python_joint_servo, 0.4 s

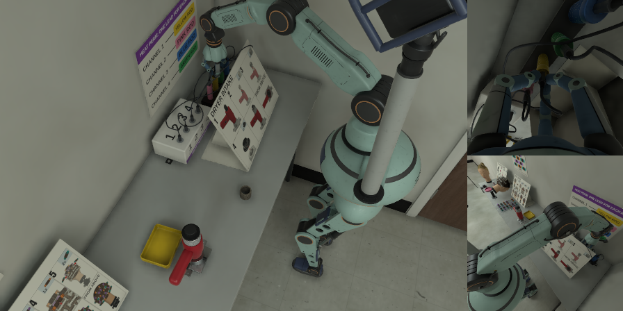R joints 16 55 64 2 57 157, 611 -171 123, -2 1 -100, -99 -11 2, 5, tips 0 -17 145, 5 5 144, -6 4 143. Torso joints 313. Base. Camera 54 960 1276, 23 -54 -81, -92 -39 0
arm.servo_j([0.271, 0.963, 1.124, 0.033, 0.998, 2.739])
arm.gripper.move(0.005)
arm.move_thumb(0.000, -0.017, 0.145)
arm.move_index(0.005, 0.005, 0.144)
arm.move_middle(-0.006, 0.004, 0.143)
torso.move(0.313)
base.move(0.000, 0.000, 0.000)

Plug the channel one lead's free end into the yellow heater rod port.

arm.servo_j([0.271, 0.957, 1.126, 0.032, 1.002, 2.739])
arm.gripper.move(0.015)
arm.move_thumb(0.000, 0.005, 0.132)
arm.move_index(-0.018, -0.011, 0.123)
arm.move_middle(0.018, -0.011, 0.123)
